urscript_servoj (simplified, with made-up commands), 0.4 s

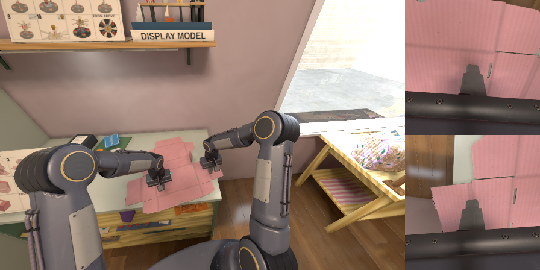R joints 3 38 5 100 -33 46 23, 479 -210 42, 0 0 -100, -2 100 0, 0. L joints -21 48 -3 98 -25 43 39, 470 63 30, 1 0 -100, -2 100 0, 0. Torso joints 544. Base. Head -18 40. Camera 55 -26 707, 73 -23 -64, -30 -95 0
right: servoj([0.0498, 0.6671, 0.0802, 1.7503, -0.5704, 0.8091, 0.4067])
right: rq_move(255)
left: servoj([-0.3692, 0.8345, -0.0602, 1.7044, -0.4319, 0.7552, 0.6847])
left: rq_move(255)
set_torso([0.544])
set_base([0.000, 0.000, 0.0000])
set_head([-0.3084, 0.6986])

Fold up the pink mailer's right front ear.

right: servoj([0.0669, 0.6019, 0.0179, 1.9808, -0.6354, 0.6387, 0.4575])
left: servoj([-0.4432, 0.7877, -0.0980, 1.9118, -0.4583, 0.6191, 0.7883])
set_base([0.000, 0.000, -0.0001])
